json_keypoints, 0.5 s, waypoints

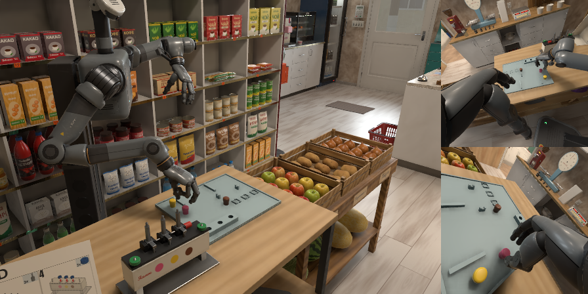R 321 -397 937, -1 1 -100, 91 -42 -1, 37, tips 17 20 124, 26 74 125, 6 74 125, -13 40 66. L 320 -35 1219, -37 -12 -92, -69 69 19, 96, tips 17 13 122, 29 -106 123, 6 -107 125, -18 -107 121. Base. Camera 262 -1512 1616, 16 90 -40, 99 -17 0
{"right": {"points": [322.3, -398.4, 1057.2, 295.2, -384.6, 937.7, 347.0, -408.9, 936.8], "thumb": [16.9, 19.9, 123.7], "index": [26.0, 73.7, 124.7], "middle": [5.6, 73.5, 124.8], "ring": [-13.1, 40.1, 66.3]}, "left": {"points": [363.9, -20.7, 1330.2, 279.8, 5.8, 1230.3, 360.3, -74.8, 1208.4], "thumb": [16.9, 12.6, 122.0], "index": [29.1, -106.0, 123.5], "middle": [5.6, -106.9, 124.6], "ring": [-18.0, -107.0, 121.0]}, "base": [0.0, 0.0, 0.000]}

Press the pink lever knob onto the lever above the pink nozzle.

{"right": {"points": [322.6, -400.2, 1022.5, 295.7, -386.5, 902.9, 346.9, -410.6, 902.0], "thumb": [17.0, 21.4, 123.6], "index": [26.0, 72.1, 124.7], "middle": [5.6, 72.0, 124.8], "ring": [-13.3, 40.1, 65.9]}, "left": {"points": [363.8, -21.0, 1330.2, 279.7, 5.4, 1230.3, 360.3, -75.2, 1208.5]}}
